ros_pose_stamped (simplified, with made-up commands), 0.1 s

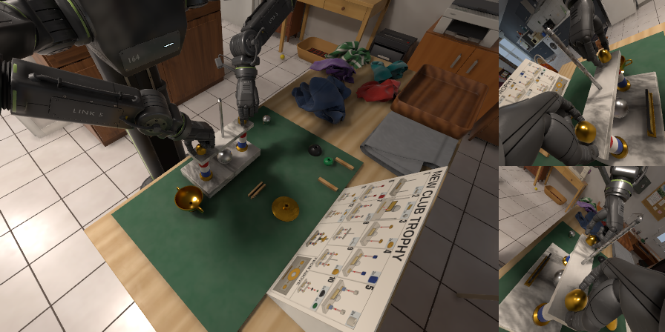R 405 -82 177, 1 -2 -100, 17 99 -2, 22, tips 12 15 104, 12 64 105, 5 37 62, -9 34 55, -18 33 49. L 400 89 179, -1 1 -100, -72 69 2, 22, tips 12 -15 104, 13 -64 105, 5 -37 62, -8 -34 55, -18 -33 50. Base. Camera 777 -321 657, -39 47 -79, 74 67 3
right_pose: {position: {x: 0.4051, y: -0.0815, z: 0.1774}, orientation: {x: 0.085, y: 0.996, z: -0.010, w: 0.004}}
right_gripper: {position: 0.0225}
right_thumb: {thumb_x: 0.0124, thumb_y: 0.0151, thumb_z: 0.1042}
right_index: {index_x: 0.0122, index_y: 0.0636, index_z: 0.1054}
right_middle: {middle_x: 0.0053, middle_y: 0.0367, middle_z: 0.0620}
right_ring: {ring_x: -0.0086, ring_y: 0.0338, ring_z: 0.0552}
right_little: {little_x: -0.0179, little_y: 0.0331, little_z: 0.0489}
left_pose: {position: {x: 0.3996, y: 0.0886, z: 0.1786}, orientation: {x: 0.392, y: -0.920, z: -0.006, w: 0.006}}
left_gripper: {position: 0.0222}
left_thumb: {thumb_x: 0.0124, thumb_y: -0.0154, thumb_z: 0.1042}
left_index: {index_x: 0.0129, index_y: -0.0636, index_z: 0.1053}
left_middle: {middle_x: 0.0048, middle_y: -0.0368, middle_z: 0.0617}
left_ring: {ring_x: -0.0080, ring_y: -0.0340, ring_z: 0.0552}
left_little: {little_x: -0.0177, little_y: -0.0332, little_z: 0.0496}
base: {forward: 0.0000, left: 0.0000, turn_left: 0.000}

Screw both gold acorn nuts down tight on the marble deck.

right_pose: {position: {x: 0.4029, y: -0.0837, z: 0.1788}, orientation: {x: -0.193, y: 0.981, z: -0.002, w: 0.001}}
right_gripper: {position: 0.0228}
right_thumb: {thumb_x: 0.0119, thumb_y: 0.0146, thumb_z: 0.1042}
right_index: {index_x: 0.0122, index_y: 0.0639, index_z: 0.1054}
right_middle: {middle_x: 0.0053, middle_y: 0.0366, middle_z: 0.0625}
right_ring: {ring_x: -0.0086, ring_y: 0.0338, ring_z: 0.0546}
right_little: {little_x: -0.0179, little_y: 0.0331, little_z: 0.0495}
left_pose: {position: {x: 0.4011, y: 0.0862, z: 0.1791}, orientation: {x: 0.627, y: -0.779, z: -0.001, w: 0.002}}
left_gripper: {position: 0.0226}
left_thumb: {thumb_x: 0.0123, thumb_y: -0.0153, thumb_z: 0.1042}
left_index: {index_x: 0.0129, index_y: -0.0639, index_z: 0.1053}
left_middle: {middle_x: 0.0047, middle_y: -0.0366, middle_z: 0.0612}
left_ring: {ring_x: -0.0080, ring_y: -0.0344, ring_z: 0.0553}
left_little: {little_x: -0.0175, little_y: -0.0332, little_z: 0.0497}
base: {forward: -0.0001, left: 0.0000, turn_left: 0.000}
